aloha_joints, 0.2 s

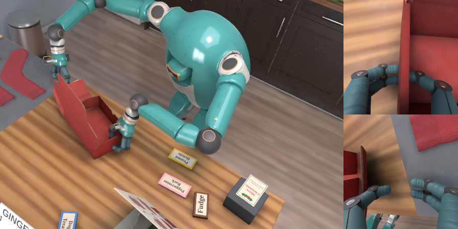R joints 72 83 -52 91 106 -64 108, 554 -329 33, 16 39 -91, 7 -92 -38, 36, tips 0 -27 130, 12 26 131, -12 26 131. L joints 86 52 -63 112 -129 83 -13, 548 100 17, 43 -5 -90, -3 -100 4, 4, tips 0 12 128, 12 -9 130, -12 -10 130. Torso joints 393. Base. Camera 1001 817 1128, -50 -48 -72, -77 63 12
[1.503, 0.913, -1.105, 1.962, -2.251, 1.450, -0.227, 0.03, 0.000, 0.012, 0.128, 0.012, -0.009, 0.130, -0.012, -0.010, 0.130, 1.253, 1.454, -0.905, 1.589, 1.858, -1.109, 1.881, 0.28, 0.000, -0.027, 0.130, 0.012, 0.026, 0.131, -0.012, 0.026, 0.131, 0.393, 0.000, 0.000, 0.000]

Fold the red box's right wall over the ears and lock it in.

[1.499, 0.914, -1.105, 1.962, -2.254, 1.445, -0.227, 0.00, 0.000, 0.000, 0.120, 0.012, 0.001, 0.124, -0.012, 0.000, 0.124, 1.262, 1.457, -0.915, 1.603, 1.826, -1.111, 1.913, 0.28, 0.000, -0.027, 0.130, 0.012, 0.026, 0.131, -0.012, 0.025, 0.130, 0.393, 0.000, 0.000, 0.000]
